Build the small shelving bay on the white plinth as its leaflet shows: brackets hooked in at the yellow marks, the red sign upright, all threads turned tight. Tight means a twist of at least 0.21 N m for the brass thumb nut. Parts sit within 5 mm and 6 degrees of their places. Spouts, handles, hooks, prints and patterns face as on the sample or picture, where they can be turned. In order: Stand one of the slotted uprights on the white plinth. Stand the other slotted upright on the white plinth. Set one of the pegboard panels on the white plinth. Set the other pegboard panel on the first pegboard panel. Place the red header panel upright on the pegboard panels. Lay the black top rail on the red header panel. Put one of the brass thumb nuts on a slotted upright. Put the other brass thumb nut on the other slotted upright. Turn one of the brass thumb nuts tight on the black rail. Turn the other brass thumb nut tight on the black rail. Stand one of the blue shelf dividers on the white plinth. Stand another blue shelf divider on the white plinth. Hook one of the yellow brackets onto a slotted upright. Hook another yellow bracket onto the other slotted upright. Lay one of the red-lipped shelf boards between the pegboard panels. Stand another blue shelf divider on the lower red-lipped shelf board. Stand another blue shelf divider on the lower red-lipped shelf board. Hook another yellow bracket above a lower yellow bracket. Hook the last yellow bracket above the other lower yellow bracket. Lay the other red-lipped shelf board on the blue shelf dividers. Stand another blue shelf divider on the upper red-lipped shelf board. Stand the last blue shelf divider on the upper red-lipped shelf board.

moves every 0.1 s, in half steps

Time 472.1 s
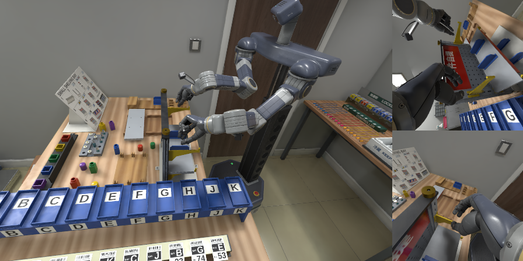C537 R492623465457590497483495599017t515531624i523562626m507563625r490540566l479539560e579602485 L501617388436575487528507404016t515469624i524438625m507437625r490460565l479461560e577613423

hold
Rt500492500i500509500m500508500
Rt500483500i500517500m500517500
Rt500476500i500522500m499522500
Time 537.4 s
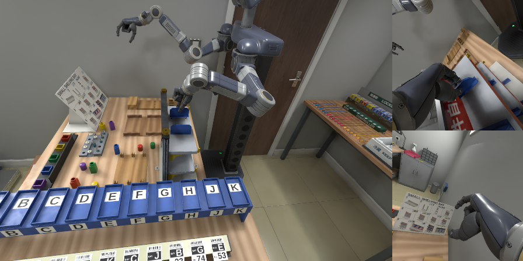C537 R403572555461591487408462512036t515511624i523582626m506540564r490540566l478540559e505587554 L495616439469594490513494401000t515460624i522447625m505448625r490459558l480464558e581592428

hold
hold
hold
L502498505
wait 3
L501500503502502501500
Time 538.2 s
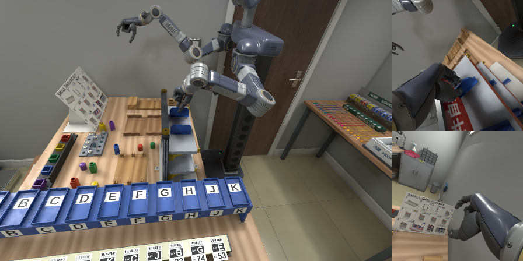C537 R403572555461591487408462512036t515511624i523582626m506540564r490540566l478540559e505587554 L495616439469594490513494401000t515460624i522447625m505448625r490459558l480464558e581592428

L501500503504504501500
L501502503504504500500
L502502501504504500500
L502504501504504500500
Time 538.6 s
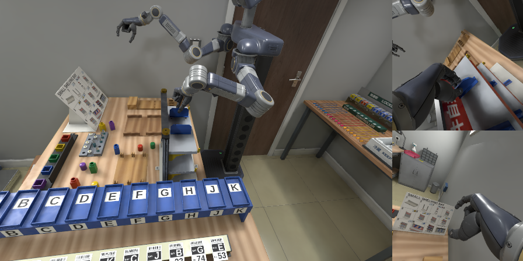C537 R403572555461591487408462512036t515511624i523582626m506540564r490540566l478540559e505587554 L495617439468595494510497401000t515460624i522447625m505448625r490459558l480464558e580593428

L501504503504504501500
L503508503
L503510503
L503512503
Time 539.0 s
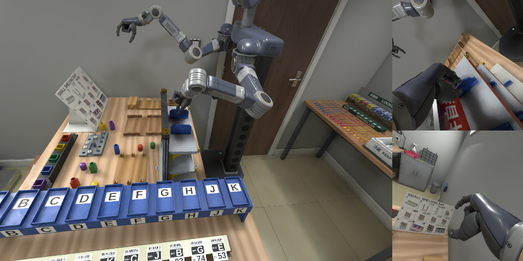C537 R403572555461591487408462512036t515511624i523582626m506540564r490540566l478540559e505587554 L495619439468595496508499400000t515460624i522447625m505448625r490459558l480464558e579595429

L501510503500500500500
L501506503
hold
hold
Lt502486495i499506498m500507497l500501501
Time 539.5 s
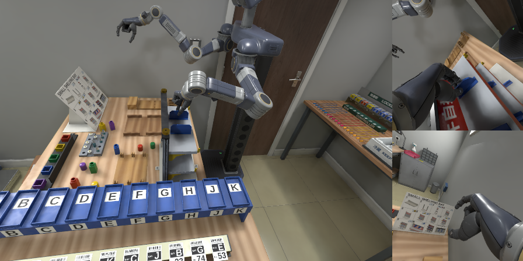C537 R403572555461591487408462512036t515511624i523582626m506540564r490540566l478540559e505587554 L495621439468595496508499400000t514461624i522446625m505448625r490459558l480464558e579596429

Lt501500500i500501500m500501500l500500501
Lt500502500i500499500m500499500l500499500
Lt500502500i500497500m500497500l500499499
Lt500503500i500496500m500496500
Lt500507500i500491500m500490500r500500502l500500501
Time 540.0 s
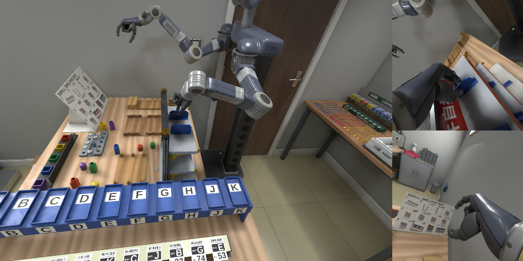C537 R403572555461591487408462512036t515511624i523582626m506540564r490540566l478540559e505587554 L495621439468595496508499400004t514464624i523444625m505445626r490459557l479464557e579596429

Lt500515500i500484500m500483500r500500504l500499501
Lt500520500i501480500m500482500r500501504l500498502
Lm501484500r500500502
Lr500500502
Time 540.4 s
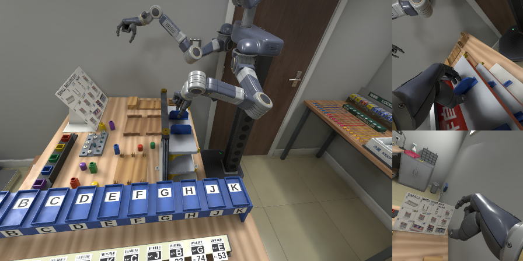C537 R403572555461591487408462512036t515511624i523582626m506540564r490540566l478540559e505587554 L495621439468595496508499400042t514482625i523424625m505426626r491460561l479462559e579596429

Li500497500r500500502l500499500
Li500499500l500499500
Lt501501500r499500502
Lr499500502
hold
Lr500500502
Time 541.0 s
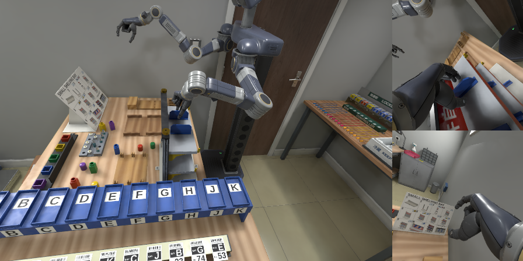C537 R403572555461591487408462512036t515511624i523582626m506540564r490540566l478540559e505587554 L495621439468595496508499400050t515486624i523421625m506421626r490460565l479461559e579596429

L504490501e497490497
L508478503e500482496
L509464503e498480495
L511454504e496478494
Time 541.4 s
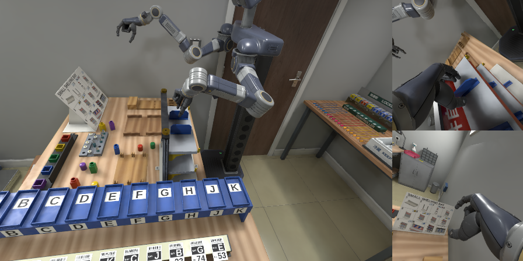C537 R403572555461591487408462512036t515511624i523582626m506540564r490540566l478540559e505586554 L495617439468595496508499400050t515486624i523421625m506421626r490460566l479461559e580593428

L509448503e494472493
L504446500500504500500e488470493
L500456494499506502500e481472493
L500472487499508502500
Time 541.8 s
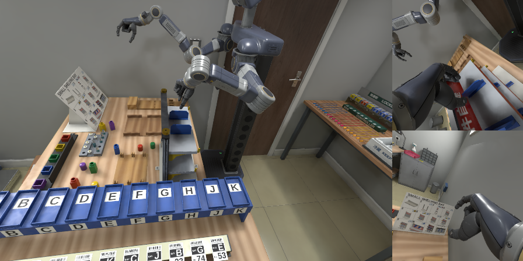C537 R403572555461591487408462512036t515511624i523582626m506540564r490540566l478540559e505587554 L496606439467594497506499400050t515486624i523421625m506421626r490460566l479461559e578587427

L502486488499506502500
L502494494
hold
hold
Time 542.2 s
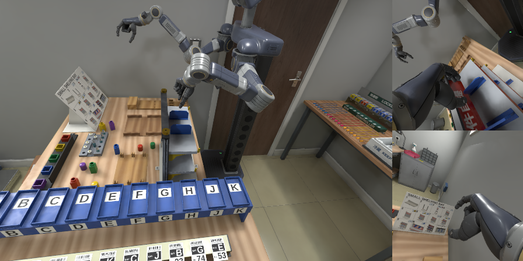C537 R403572554461591487408462512036t515511624i523582626m506540564r490540566l478540559e505587554 L496604437466594498503499400050t515486624i523421625m506421626r490460566l479461559e577586427

hold
B500503502
B498512507
B496525514
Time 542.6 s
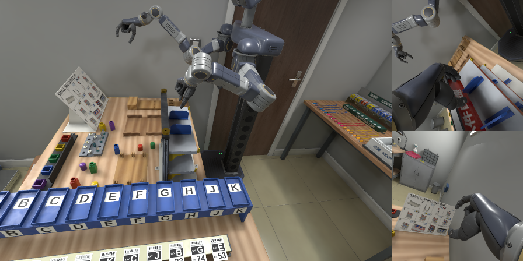C537 R403573551461591486408463511036t515511624i523582626m506540564r490540566l478540559e506587551 L498604434467594497505498400050t515486624i523421625m506421626r490460566l479461559e579586425

B494536521
B492545526
B491549529
B491549529
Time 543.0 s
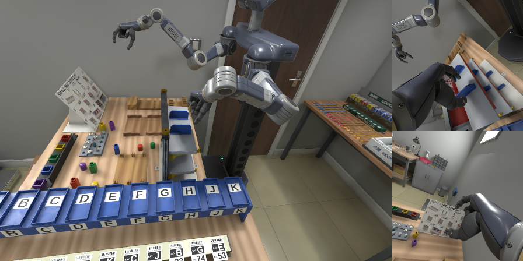C537 R411572514462591484407462503036t515511624i523582626m506540564r490540566l478540559e512587528 L515605406467594495513499401050t515486624i523421625m506421626r490460566l479461559e594586407

B492545526
B494537522
B496526516
B497514509
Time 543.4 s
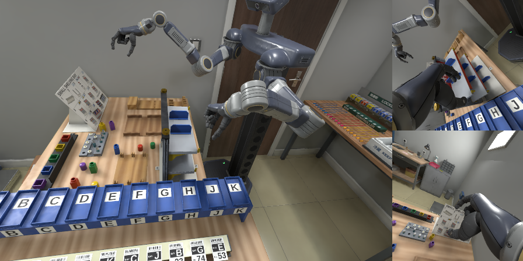C537 R418572490463591482407462498036t515511624i523582626m506540564r490540566l478540559e518587507 L528605388467594493519499402050t515486624i523421625m506421626r490460566l479461559e609586392

hold
hold
hold
hold
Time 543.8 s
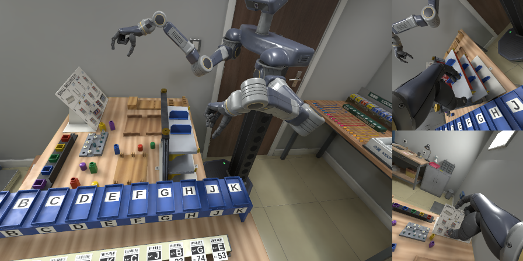C537 R418572492463591481407462498036t515511624i523582626m506540564r490540566l478540559e519587506 L528604389467594492519498402050t515486624i523421625m506421626r490460566l479461559e610586391

hold
hold
hold
hold
